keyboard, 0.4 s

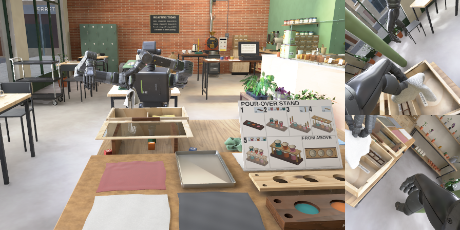R -523 338 1960, 1 100 0, 14 0 -99, 36, tips 15 21 124, 21 72 125, 4 72 125, -13 73 121, -28 75 109. L -278 326 1901, -3 100 -1, 100 3 6, 2, tips 14 -35 125, 22 -50 126, 5 -53 126, -12 -48 122, -28 -49 109. Base. Camera 1391, 0 26 97, 100 0 0

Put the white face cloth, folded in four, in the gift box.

L> a17 f17 s1 x2
